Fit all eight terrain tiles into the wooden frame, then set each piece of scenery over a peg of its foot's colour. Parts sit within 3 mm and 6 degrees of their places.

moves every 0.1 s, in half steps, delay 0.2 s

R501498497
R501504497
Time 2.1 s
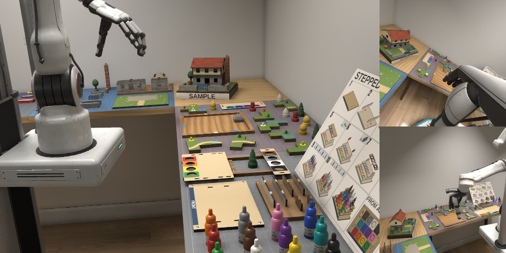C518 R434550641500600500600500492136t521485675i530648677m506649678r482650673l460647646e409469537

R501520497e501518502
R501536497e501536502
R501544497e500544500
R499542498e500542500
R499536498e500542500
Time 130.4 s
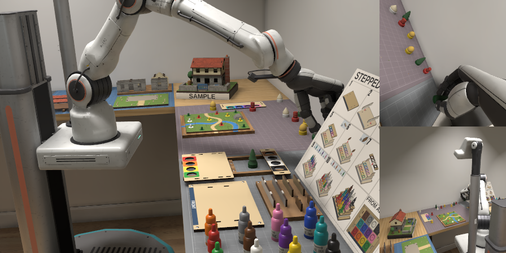C518 R591598530520595477588494548013t521549677i534584678m509583678r486558582l469558574e465501567

R430498592521520515500
R430498594513520510500
R428498599502520504500
R431498595493518499500
R446498574490514496500
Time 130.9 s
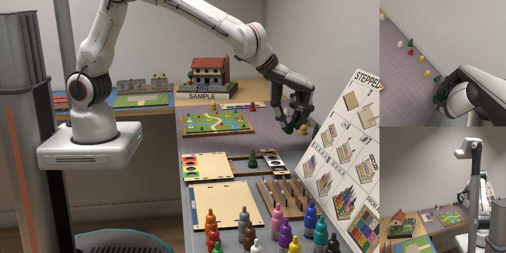C518 R572598555502600498596499529013t521549677i534584678m509583678r486560582l469558574e453492576

R465500547488508498500
R473502535488506498500
R477500533488506498500
R475498534488506498500
R477498533490506498500
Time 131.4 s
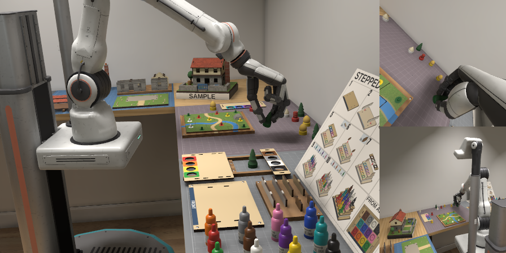C518 R560598572504599489598498517013t521549677i534584678m509583678r486560582l469558574e436484587

R478498531490504498500
R480500525488504498500
R482500525488504498500
R484500524490504498500
R483500522490506498500
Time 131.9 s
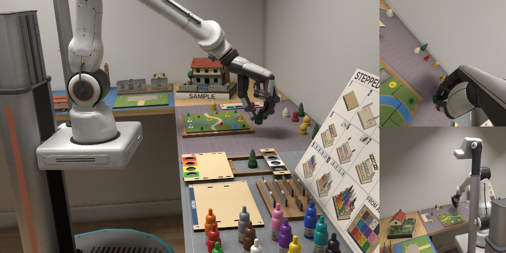C518 R553598581506597477599497512013t521549677i534584678m509583678r486560582l469558574e428483591

R483500522488506498500
R484500524488504498500
R484498524488504496500
R479502528486504497500
R470506543479508496500
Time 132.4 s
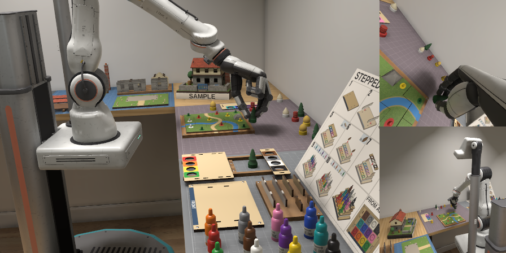C518 R549598587507594467600495508013t521549677i534584678m509583678r486560582l469558574e424482592

R468510548475510493500
R481518532483504496500
R493522509
R498514496
R498504496
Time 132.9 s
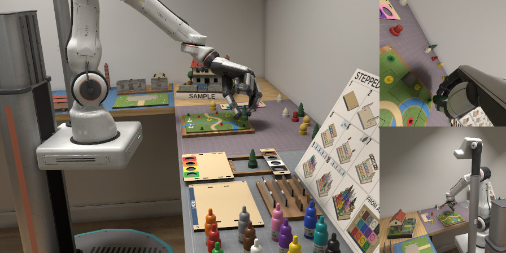C518 R543600596510587451600491503013t521549677i534584678m509583678r486560582l469558574e425483595

hold
hold
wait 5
R499500498
R498500496
hold
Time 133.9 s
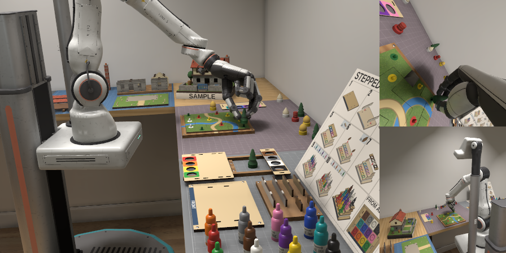C518 R542602595509587451600492503013t521549677i534584678m509583678r486560582l469558574e427483595

hold
hold
R497500499500500496500
R496504500501500491500
R494506500
R496508500
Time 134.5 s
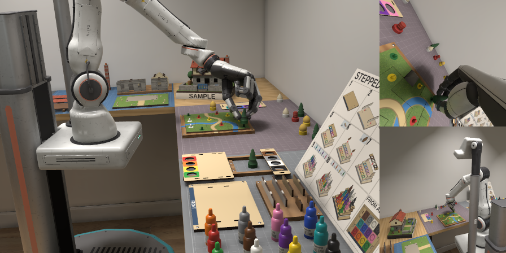C518 R542602595510587451600491503013t521549677i534584678m509583678r486560582l469558574e426483595

R499508498
R499508498
R499508498t500506498
R497508499
hold
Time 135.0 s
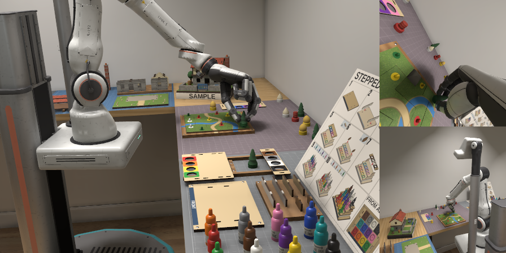C518 R542605595512586451599488503013t521549677i534584678m509583678r486560582l469558574e427483595

hold
hold
Rt500504499i500498499
Rt500501500i500499500m500499500
Rt500499500i500501500m500501500
Rt500499500i500502500m500502500
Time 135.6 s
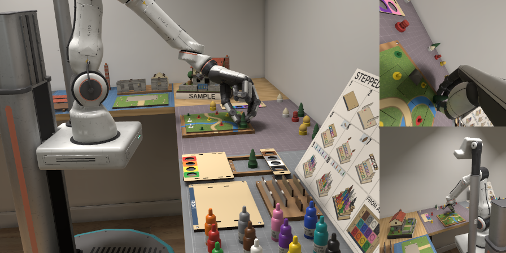C518 R542606595512586451599488503013t521549676i534584678m509583678r486560582l469558574e428483596

Rt500498500i500503500m500503500
Rt500498500i500503500
R499500498m500502500
Rr500499502l500499502
Rm500501500r500500505l500500504
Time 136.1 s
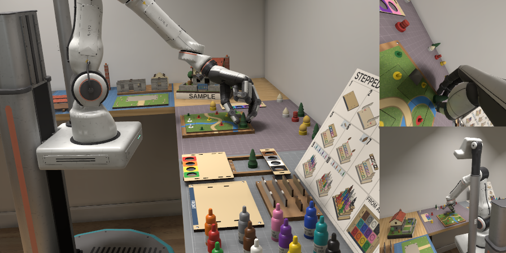C518 R542606595512586451599488503019t521546677i534587678m509587678r486560582l469558574e428483596

Rt500499500r500499506l500499505
Rr500499504l500499505
Rr500500503
Rr500500503l500500502
R500492500t501496500i500504500m500504500r500500503l501500502
R500470500t501490500i500510500m500510500r500500503l501500502
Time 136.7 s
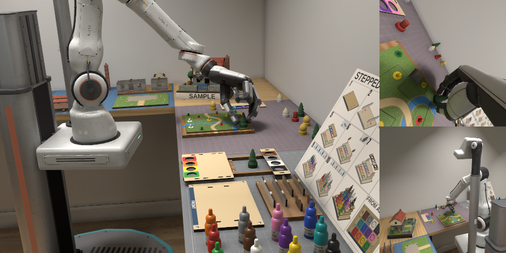C518 R542606595512586451599488503021t521545676i534588678m509587678r486559588l469557580e428483596

R501446497502500499500r500499502
R512422493504500500500t500494500r500499502l501499502
R533420486510502502500
R565446475522504506500r500499502
R590480465529504507500
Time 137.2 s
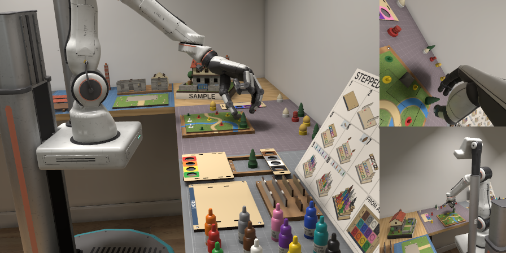C518 R543595595512587452599488503040t522536676i534597678m509597678r486558592l469557583e421482593

R596494460531504507500
R589496463528506504500
R587494464527506502500
R586496462527504502500
R586502462527504502500
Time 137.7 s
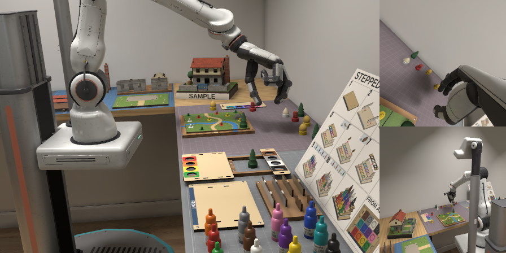C518 R565589588504597474600495497041t521536676i534597678m509597678r486557594l470556584e435484593

R582510464527506502500
R568524470524504501500
R536544483514502498500
R511556495
R500554500
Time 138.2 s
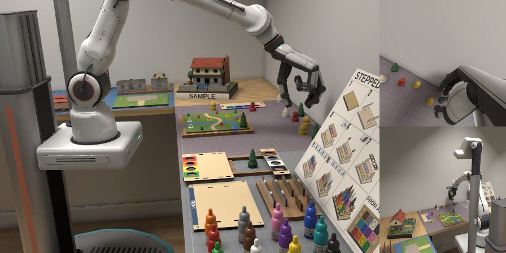C518 R587591581499600499600501493041t521536676i534597678m509597678r486557594l470556584e457492587

R498542501
R497520499
hold
hold
hold
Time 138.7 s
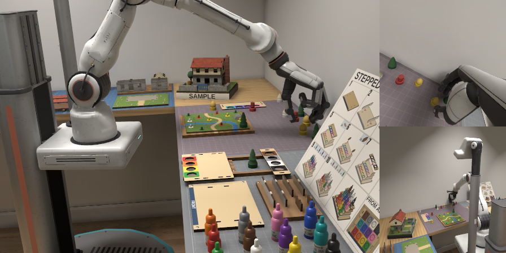C518 R589602580500600501600500492041t521536676i534598678m509597678r486557594l470556584e462495586

hold
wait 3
R498508501t500502500i500498500m500498500
R498520501t500505500i500495500m500495500
R498526501501500502500i500495500
R498524501t500504500i500495500m500495500
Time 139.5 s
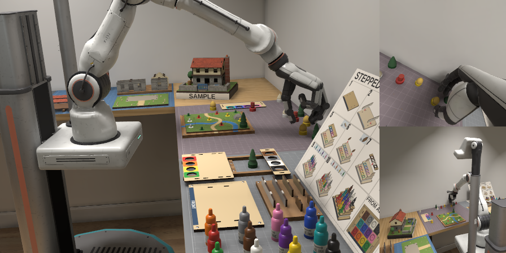C518 R589604580500600501600500492039t522536676i534597678m509596678r486557594l470556584e462495586

R498520501t500504500i500495500m500495500
R498514501i500495500m500495500
Rt500504500i500495500m500495500
R497500499t500504500i500495500m500495500
Rt500504500i500495500m500495500
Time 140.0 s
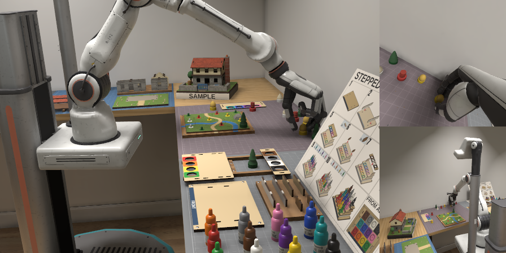C518 R589610581499600501600501492024t522543677i534588678m509588678r486557594l470556584e465497586

Rt499504500i500494500m500495500
Rt499500500i500499500m500499500
Rt500505499i499498499m499499499r500500499l500500499
Rt501509497i499498498m499497498r500500496l500500496
Rt501511497i499496498m499496498l501500496
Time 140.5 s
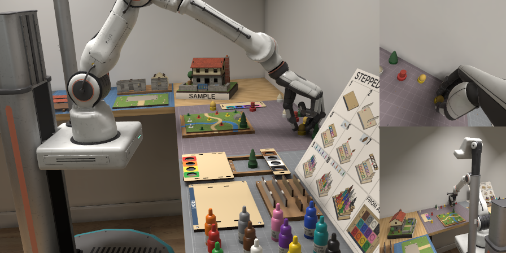C518 R589609581499600501600501492017t521545677i534583679m509584679r486557594l470556584e465497586

R497494499r500500496l501501496
R496470502i499494499m500495498r500500496l501501496
R490446506r500500496
R463440530r500501496l500501497
R434456555r499501496l500501497
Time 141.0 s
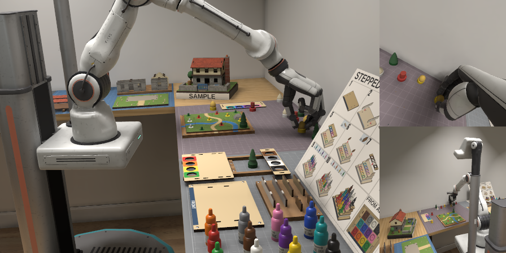C518 R589606581499600501600501492015t521547676i534584678m509584678r486557588l470557578e464496586

R417476571
R408492577r499501496l500501497
R406500578
R405500580
R405500580r500502498l500501499
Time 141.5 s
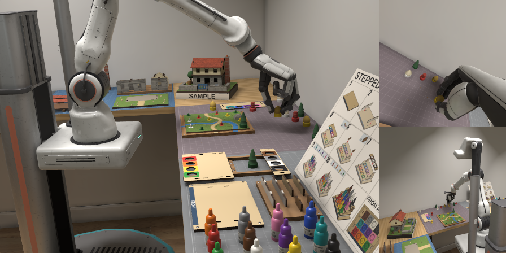C518 R569598597500600501600500492015t521547676i534583678m509583678r486558582l469558574e445487591

R405500580
R405502580
R406502578r500502499
R413504573
R426506563
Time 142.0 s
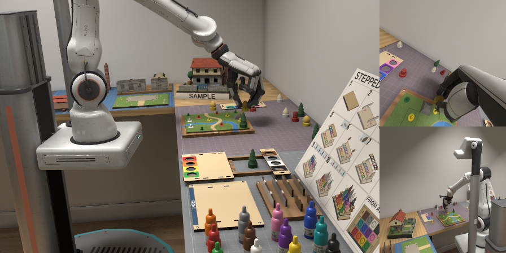C518 R544598619501600500600499492015t521547676i534583678m509583678r486560580l469560573e425483594

R457516537
R486524512
R498520501
hold
hold
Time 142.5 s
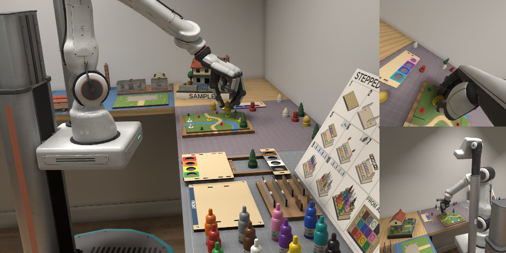C518 R531601629500600500600500492015t521547676i534583678m509583678r486561579l469560573e417482592

hold
hold
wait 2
R497502499502500499500
R497506499
R497506499503500497500
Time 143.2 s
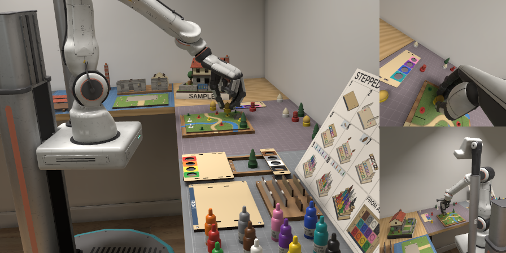C518 R531602630499600501600501492015t521547676i534583678m509583678r486561579l469560573e418482592

R497508499
R497508499
R499508498
R499508498
R499508498
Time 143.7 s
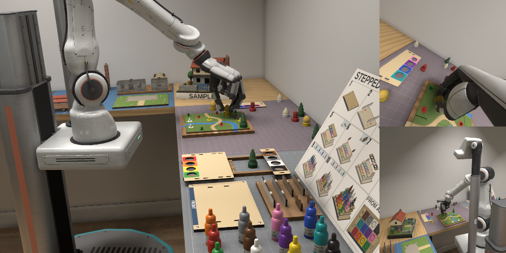C518 R531604630501600502600500492015t521547676i534583678m509583678r486561579l469560573e418482592

R499506498
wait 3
Rt501505499i499497499m500498499
Rt501500500i500499500m500499500
Rt500499500i500501500m500501500
Rt500498500i500502500m500502500
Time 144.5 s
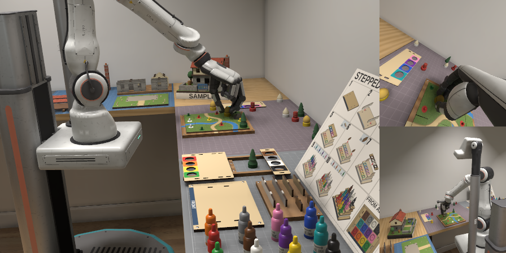C518 R531606630501600502600499492015t521547676i534583678m509583678r486561579l469560573e419482593

Rt500498500i500503500m500503500
Rt500497500i500503500m500504500
Rt500494500i500508500m500507500r500497504l501497503
Rt500496500m500506500r500496505l500498504
Rt500498500i500505500r500497509l501497508
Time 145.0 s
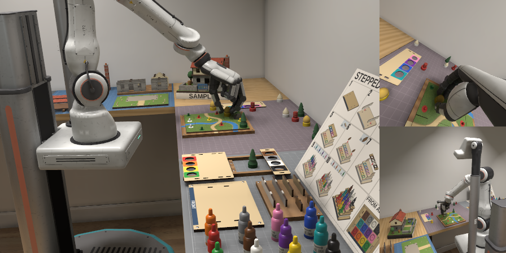C518 R531606629501600502600500492022t521544677i534586678m509586678r486561579l469560573e419482593

Rr500499506l500500505
Rl501499503
Rr500500503l501500502
Rr500500503l501500502
Rl500500502
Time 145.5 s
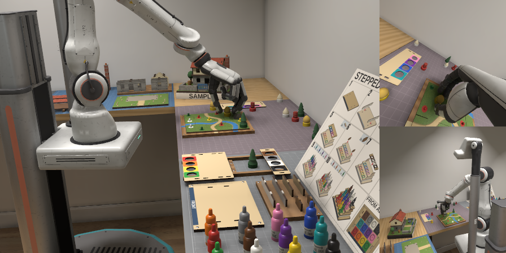C518 R531606629501600502600500492032t521540677i534593678m509592678r486557589l469556580e419482593

Rr500500503l500500503
R499484498t500503500i500497500m500499500l501499502
R499460498t500506499i499496499m500497499r499500500l501500500
R514442497500508500500t500502500i500498500m500499500r500500501l501500501
R541440490498522501500t500499500i500501500l500500501
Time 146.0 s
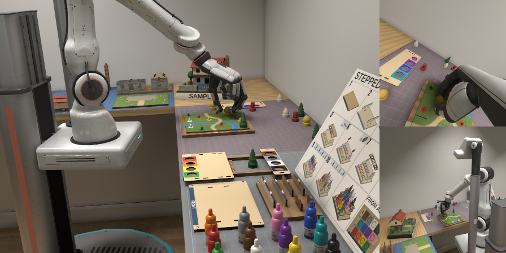C518 R531604629501600502600499492029t521541677i534592678m509592678r486557593l470556584e419482593

R572452485499536503500
R596478480499548503500i500501500
R609496477498554501500
R611502476497556499500
R609502477497556499500
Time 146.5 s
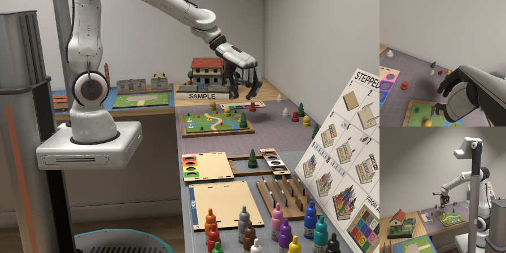C518 R545592627500600502594501467028t521542676i534592678m509591678r486557594l470556585e426483596

R609502475497554499500
R602500475497552499500
R595500478497548499500
R587504481499544498500
R565522484499534498500
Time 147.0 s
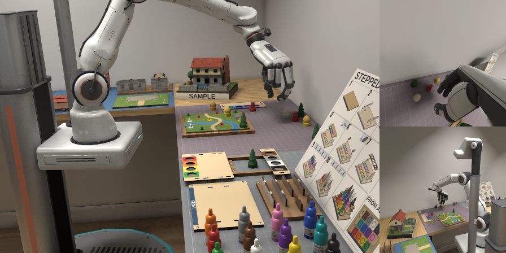C518 R575592621499600501566502425029t521541676i534591678m509591678r486557594l470556585e458494607

R544538486499522498500
R523546493498512496500
R506544498
R497526499499500498500
hold
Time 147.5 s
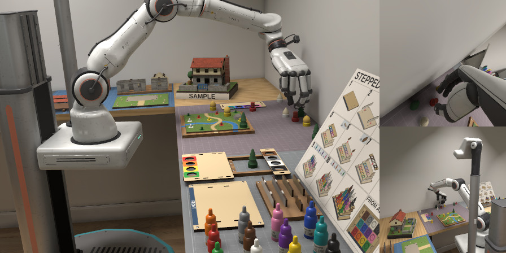C518 R591601618499600501542501409029t521541676i534591678m509591678r486557594l470556585e477510612

hold
R497498499
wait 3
R499506498t500505500i500494500m500495500
R497514499
R497518499i500494500m500495500
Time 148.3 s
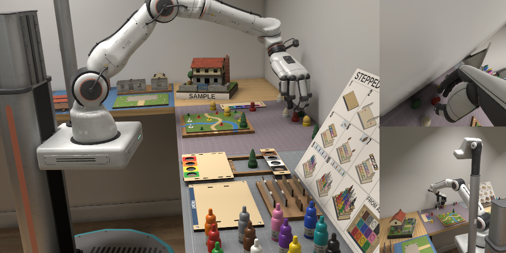C518 R591603618500600501543501410029t521541676i534591678m509591678r486557594l470556585e478511612

R497516499t500504500i500494500m500495500
R497514499t500504500i500494500m500495500
R497510499t500504500i500494500m500495500
Rt500504500i500493499m500495500
Rt500504500i500494499m500495500
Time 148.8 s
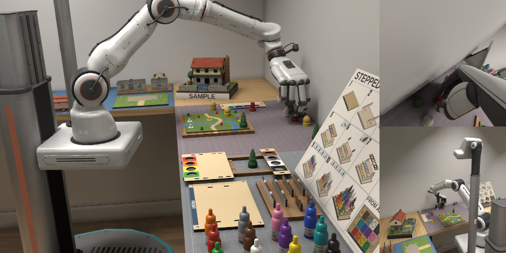C518 R591608618500600501543501410013t522548677i534582679m509583678r486557594l470556585e479512613

Rt500502499i500498499m500500499
Rt500506498i499499499m500499498r500500498l500500498
R499500498t501510497i499497499m500497498r500500496l501500496
Rm500496498r500500496
Ri499495498m500495498r500500496l501501496
